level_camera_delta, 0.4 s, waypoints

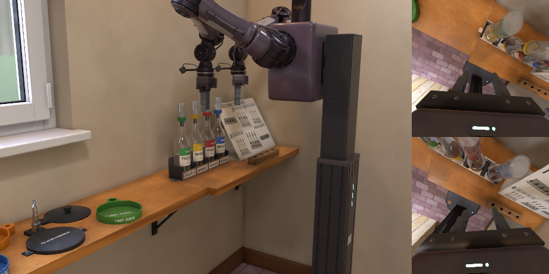R 139 195 1794, 0 100 0, 2 0 100, 54. L -3 194 1577, 0 100 -1, 19 1 98, 54. Base. Camera 496, 0 19 98, 100 0 0

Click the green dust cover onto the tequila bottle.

done
